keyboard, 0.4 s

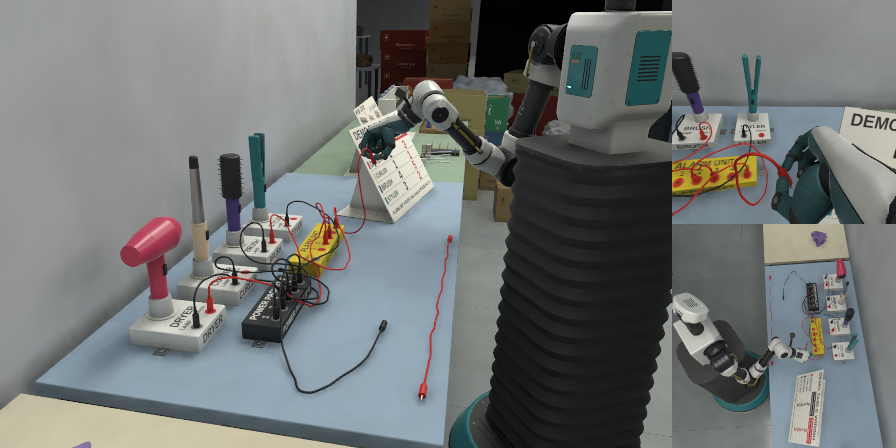R 95 367 1499, -30 89 -34, -76 0 65, 2, tips 17 34 107, 18 57 108, 6 45 62, -10 43 56, -22 42 51. Base. Camera 1379, 0 34 94, 100 0 0

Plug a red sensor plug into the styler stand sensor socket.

> a89 r6 s5 k8 e10 j9 x2 thumb 0 3 -2 index 1 -2 -3
